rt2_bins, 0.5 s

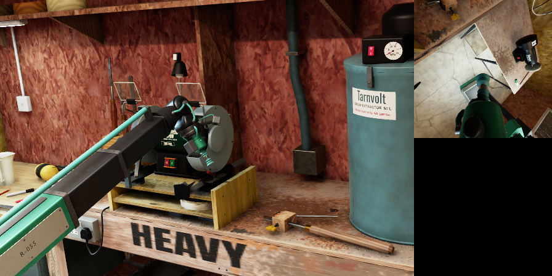R 880 58 475, 11 -51 -85, -14 -86 50, 40. Camera -260 -1115 974, 67 70 -25, 70 -71 -9

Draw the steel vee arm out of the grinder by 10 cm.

0 137 217 105 101 120 125 0
